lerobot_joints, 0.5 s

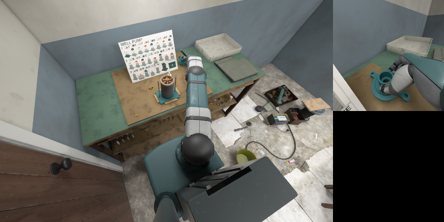R joints 30 82 39 5 56, 818 -397 70, 65 20 -73, 31 -95 2, 25, tips 13 19 124, 15 73 126, 6 45 63. Torso joints 692. Base. Head -24 60. Camera 3 144 797, 46 -21 -86, -41 -91 0
{"j1.pos": 30.1, "j2.pos": 81.6, "j3.pos": 38.6, "j4.pos": 4.9, "j5.pos": 56.4, "grip.pos": 26, "thumb_x.pos": 12.9, "thumb_y.pos": 18.7, "thumb_z.pos": 124.2, "index_x.pos": 14.5, "index_y.pos": 72.6, "index_z.pos": 125.5, "middle_x.pos": 6.2, "middle_y.pos": 44.7, "middle_z.pos": 62.9, "t1.pos": 691.8, "forward.pos": 0.0, "left.pos": 0.0, "turn_left.pos": 0.0, "pan.pos": -24.4, "tilt.pos": 59.7}

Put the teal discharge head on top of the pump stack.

{"j1.pos": 29.7, "j2.pos": 56.8, "j3.pos": 73.0, "j4.pos": -2.1, "j5.pos": 36.9, "grip.pos": 10, "thumb_x.pos": 17.0, "thumb_y.pos": 35.8, "thumb_z.pos": 121.3, "index_x.pos": 16.8, "index_y.pos": 55.6, "index_z.pos": 121.6, "middle_x.pos": 6.2, "middle_y.pos": 44.8, "middle_z.pos": 63.0, "t1.pos": 692.1, "forward.pos": 0.1, "left.pos": 0.0, "turn_left.pos": 0.0, "pan.pos": -24.4, "tilt.pos": 59.6}
